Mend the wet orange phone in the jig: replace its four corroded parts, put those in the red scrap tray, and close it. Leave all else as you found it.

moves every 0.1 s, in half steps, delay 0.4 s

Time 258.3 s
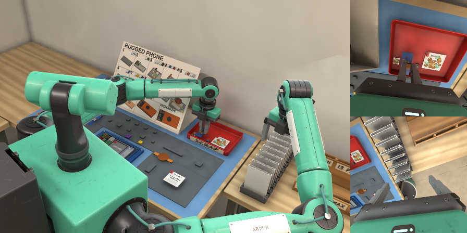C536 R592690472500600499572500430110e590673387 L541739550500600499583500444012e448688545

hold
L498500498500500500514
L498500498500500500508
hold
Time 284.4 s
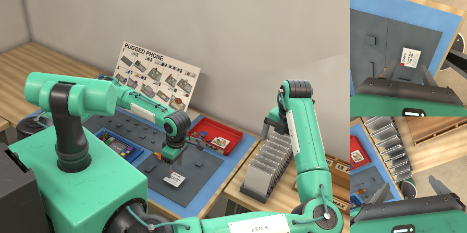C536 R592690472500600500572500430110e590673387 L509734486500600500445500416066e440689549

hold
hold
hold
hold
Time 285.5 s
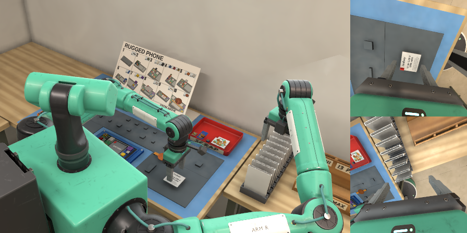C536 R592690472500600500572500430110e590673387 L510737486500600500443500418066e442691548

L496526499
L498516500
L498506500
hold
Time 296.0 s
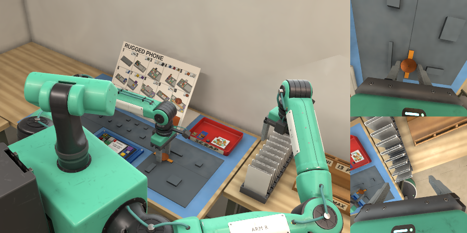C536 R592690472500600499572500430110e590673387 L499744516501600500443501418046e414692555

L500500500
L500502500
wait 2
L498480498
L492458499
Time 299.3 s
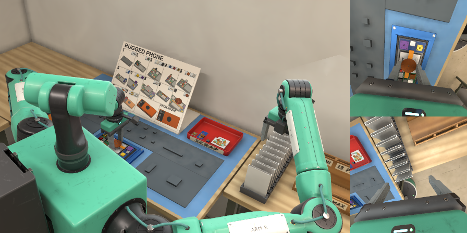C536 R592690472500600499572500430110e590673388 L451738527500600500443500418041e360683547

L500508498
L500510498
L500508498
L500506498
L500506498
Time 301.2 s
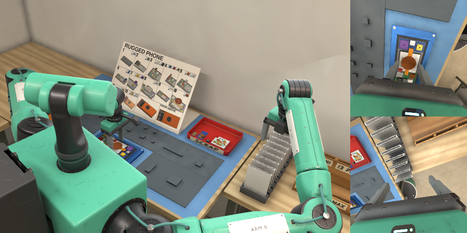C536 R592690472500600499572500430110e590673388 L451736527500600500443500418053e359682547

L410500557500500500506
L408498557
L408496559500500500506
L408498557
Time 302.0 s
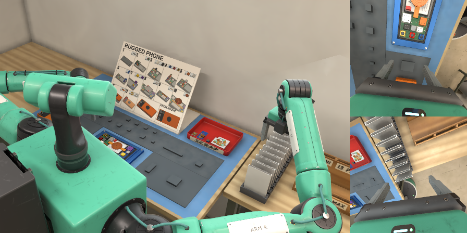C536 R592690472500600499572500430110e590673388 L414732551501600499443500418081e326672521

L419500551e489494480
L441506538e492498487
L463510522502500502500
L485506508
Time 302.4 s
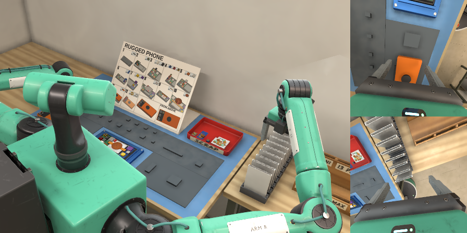C536 R592690472500600499572500430110e590673388 L395732564501600499443500418092e318669510

L496502501502500502505
hold
L499496496500500500497
hold
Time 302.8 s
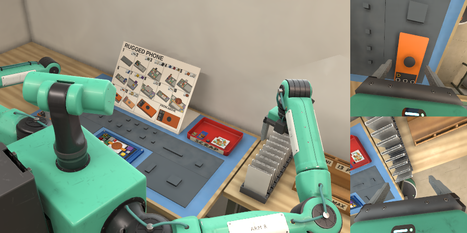C536 R592690472500600499572500430110e590673388 L381734572501600499444500417092e316668506

L500498498
hold
L502498498
hold
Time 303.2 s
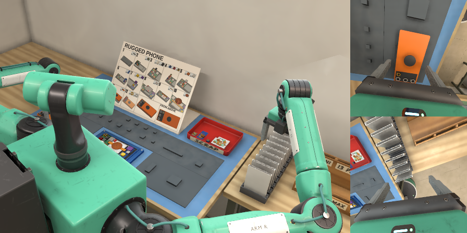C536 R592690472500600499572500430110e590673388 L381734573500600500444500417094e316668506

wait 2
L499512496500502500500
L497526496
L497534496
L499536496
L500522498
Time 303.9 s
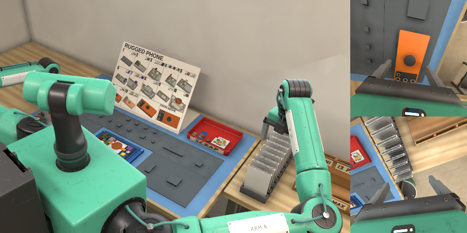C536 R592690472500600499572500430110e590673388 L381734573500600500444500417094e316668506

L500506498
hold
L499498496500500500460
L500498498500500500460
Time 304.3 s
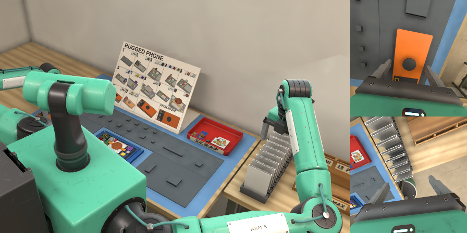C536 R592690472500600499572500430110e590673388 L381742572500600500443500418094e316668507

L500498498502500500460
L502498498502500500490
L500498498500500500490
L500500498500500500490
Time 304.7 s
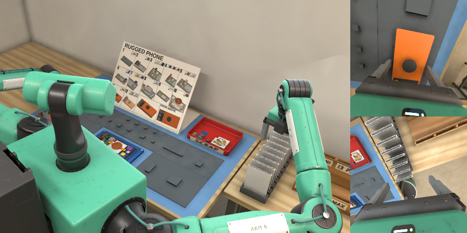C536 R592690472500600499572500430110e590673388 L381743572500600500443500418093e317668507

L500500498
hold
hold
L503476495
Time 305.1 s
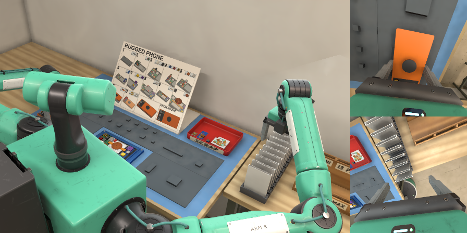C536 R592690472500600499572500430110e590673388 L381743572500600500443500418082e317667507

L509454493
L534446474
L562454458
L582472444e517512528
L590490441e522520539
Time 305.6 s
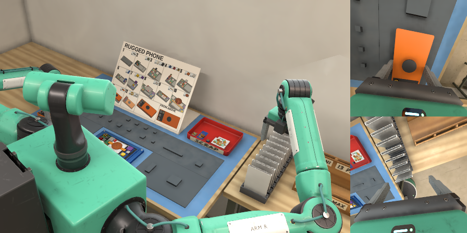C536 R592690473500600499572500430110e590673388 L381740572500600500443500418082e316667507

L592498439
L592498439
L591500435
L591496437
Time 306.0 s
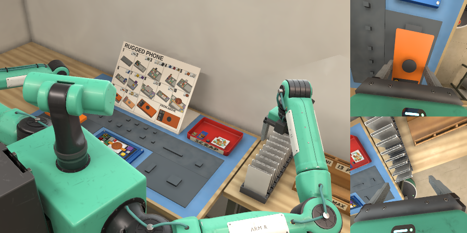C536 R592690472500600499572500430110e590673388 L395733563500600500443500418082e318668509

L592496439
L592498439
L591498437
L591500437
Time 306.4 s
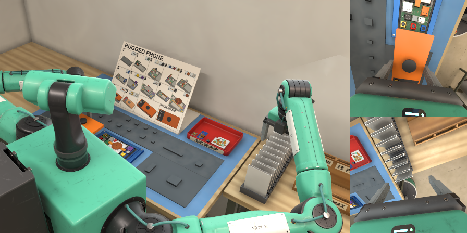C536 R592690472500600499572500430110e590673387 L415733550500600500443500418082e325671520

L586506442500498500500
L575514450
L547524466
L520530483
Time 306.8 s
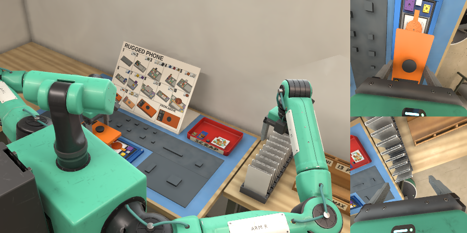C536 R592690472500600499572500430110e590673387 L435733538500600500443500418082e339675534

L503520495
L500506498
hold
hold
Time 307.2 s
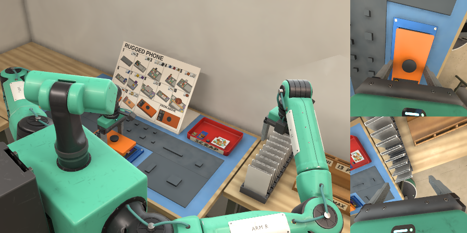C536 R592690472500600499572500430110e590673387 L448737529500600500444500417082e356681545

hold
hold
hold
L500504498
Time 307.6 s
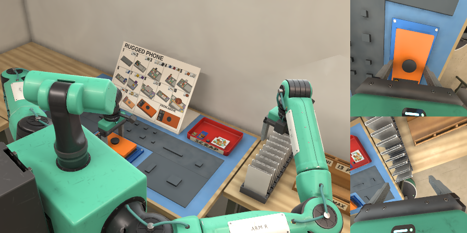C536 R592690472500600499572500430110e590673387 L448739529500600500444500417082e357682545

L502508498
L502508498
L500506498
L500508498
L500510498
L500506498
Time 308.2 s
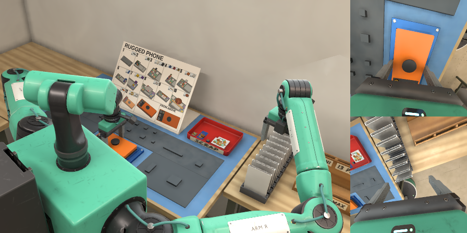C536 R592690472500600499572500430110e590673387 L449740529500600500444500417082e357682545

hold
L500504498500500500500
hold
hold
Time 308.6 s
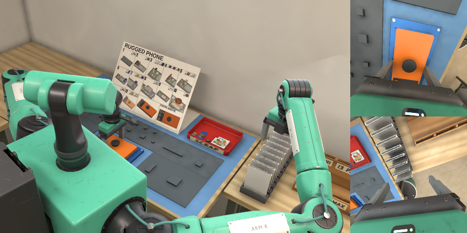C536 R592690472500600499572500430110e590673387 L449742529500600500444500417082e357683545

L500498498
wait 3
L500498498500500500514
L500498498500500500512
hold
hold
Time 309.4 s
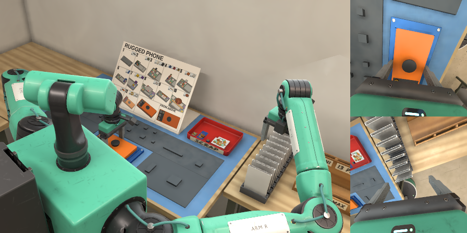C536 R592690472500600499572500430110e590673387 L449742529500600499444499417082e357683545

hold
L500484498
L500464498
L493440493
L484420490500500500508
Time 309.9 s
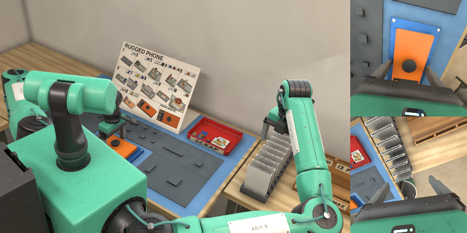C536 R592690472500600499572500430110e590673387 L449742529500600499444499417094e357683545

L471414482
L457416474500500500511
L451426471
L451436471
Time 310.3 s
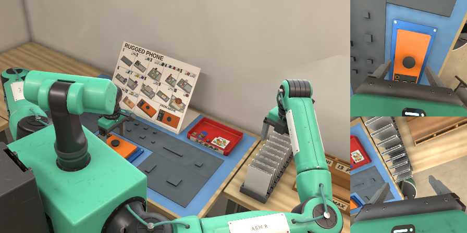C536 R592690472500600499572500430110e590673387 L448735528500600499444499417094e356681545

L462452476
L473468482
L486484490
hold
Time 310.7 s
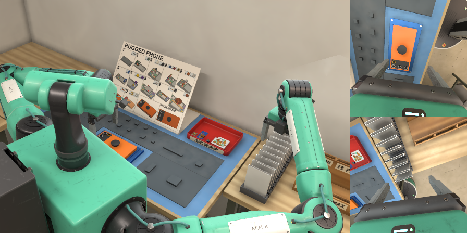C536 R592690472500600499572500430110e590673387 L440717524501600500444500417108e349676541

L500498498
hold
hold
hold
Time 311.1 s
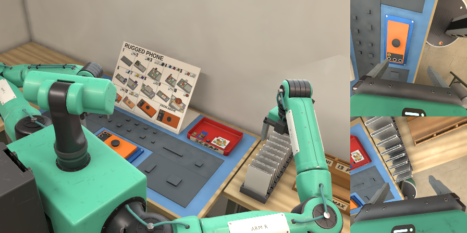C536 R592690472500600499572500430110e590673387 L434710520500600499444500417108e344674538

hold
hold
hold
hold
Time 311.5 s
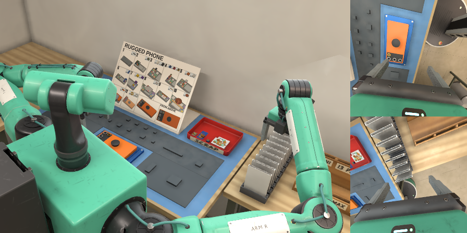C536 R592690472500600499572500430110e590673387 L434710520500600499444500417108e344674538

hold
hold
hold
hold
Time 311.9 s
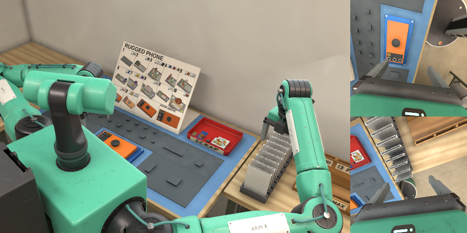C536 R592690472500600499572500430110e590673387 L434710520500600499444499417108e344674538

done
